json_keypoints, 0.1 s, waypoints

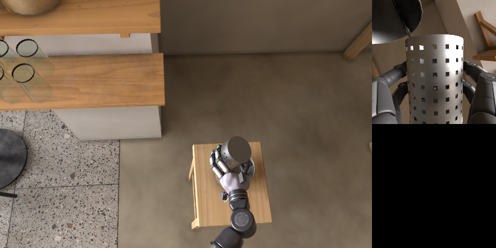R 754 -453 883, 95 1 -31, 10 93 36, 82, tips 19 -48 146, 18 49 147, -18 46 147, -18 -43 147. Camera 485 -249 1885, 36 -6 -93, -6 -100 4
{"arm": {"points": [639.8, -455.2, 920.5, 748.4, -500.7, 864.5, 759.0, -406.2, 900.9], "thumb": [18.6, -48.4, 146.3], "index": [18.4, 49.5, 146.8], "middle": [-18.4, 45.8, 146.5], "ring": [-18.4, -42.8, 146.6]}}

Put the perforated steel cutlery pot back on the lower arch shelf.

{"arm": {"points": [651.9, -378.2, 940.8, 765.1, -398.2, 885.5, 775.7, -353.1, 959.1], "thumb": [18.4, -21.7, 143.7], "index": [18.4, 11.6, 140.6], "middle": [-18.4, 6.0, 137.7], "ring": [-18.4, -5.7, 137.6]}}
